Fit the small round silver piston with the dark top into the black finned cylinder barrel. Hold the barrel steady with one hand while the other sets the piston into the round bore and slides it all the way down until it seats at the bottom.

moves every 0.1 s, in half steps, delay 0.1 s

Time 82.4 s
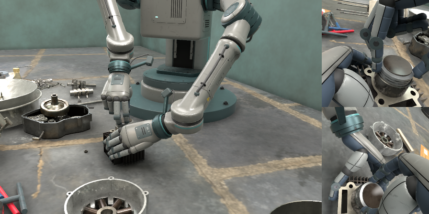C518 R474574444506600505492506400042t515517622i525573623m505574622r492529564l483531556e446460516 L475588440465565568589501545093t518514621i523397619m505402624r488403620l472397597e558505467

R503508510
R503508510504500499500
R503510510508498499500t505540483m501478492
R503510510508498499500
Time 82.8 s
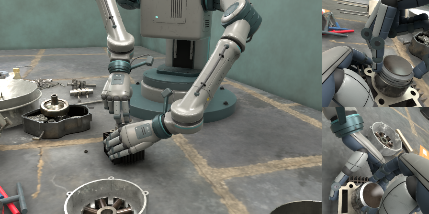C518 R475574445506600504492505400041t515518622i525574623m505575622r492529564l483531556e445460516 L475588440465565568589501545093t519514621i523397619m505402624r488403620l472397597e558505467

R503512510508500499500
hold
R503512508506498499500
R503512508506498499500
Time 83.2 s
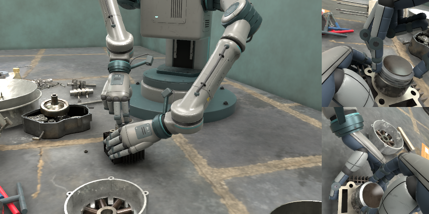C518 R474575445506600507492508401042t515518622i525573623m506575622r492529564l483531556e448459515 L475588441465565568589501545093t519514621i523398619m505403624r488403620l472397597e558505467

hold
hold
hold
R503510508502500500500
